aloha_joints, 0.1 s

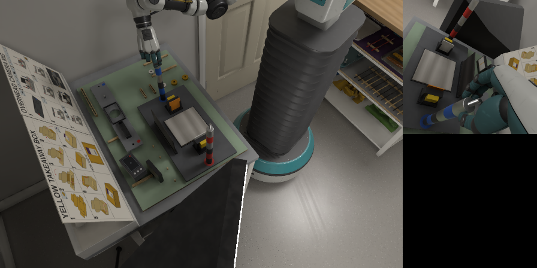R joints 51 27 67 55 -103 -58, 577 -354 1071, 0 0 -100, 50 86 0, 20, tips 15 30 124, 24 65 125, 6 63 125, -10 40 66, -21 39 59. Torso joints 447. Base. Camera 1094 392 1948, -38 -37 -85, -69 73 -1
[0.885, 0.468, 1.174, 0.960, -1.798, -1.009, 0.20, 0.015, 0.030, 0.124, 0.024, 0.065, 0.125, 0.006, 0.063, 0.125, -0.010, 0.040, 0.066, -0.021, 0.039, 0.059, 0.447, 0.000, 0.000, 0.000]

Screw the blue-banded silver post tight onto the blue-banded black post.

[0.884, 0.468, 1.177, 0.960, -1.797, -1.003, 0.04, 0.016, 0.042, 0.121, 0.023, 0.061, 0.124, 0.006, 0.059, 0.123, -0.010, 0.040, 0.063, -0.020, 0.040, 0.056, 0.447, 0.000, 0.000, 0.000]
